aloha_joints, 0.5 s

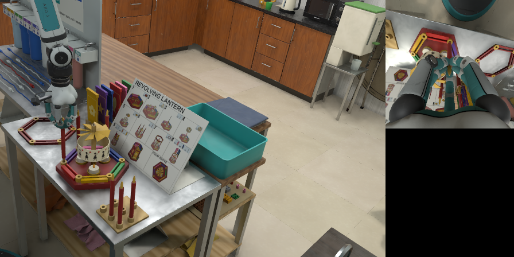R joints 24 29 137 -2 14 -66, 370 -142 1006, 0 -1 -100, 72 69 -1, 8, tips 0 -12 146, 11 -3 147, 7 9 146, -8 9 147, -12 -4 146. Torso joints 883. Base. Camera -258 -1159 1715, 70 51 -50, 65 -75 14
[0.426, 0.501, 2.398, -0.031, 0.238, -1.158, 0.05, 0.000, -0.012, 0.146, 0.011, -0.003, 0.147, 0.007, 0.009, 0.146, -0.008, 0.009, 0.147, -0.012, -0.004, 0.146, 0.883, 0.000, 0.000, 0.000]

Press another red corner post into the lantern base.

[0.424, 0.545, 2.386, -0.036, 0.205, -1.151, 0.03, 0.000, 0.004, 0.136, -0.014, 0.005, 0.129, -0.007, -0.011, 0.129, 0.008, -0.012, 0.128, 0.012, 0.002, 0.129, 0.883, 0.000, 0.000, 0.000]
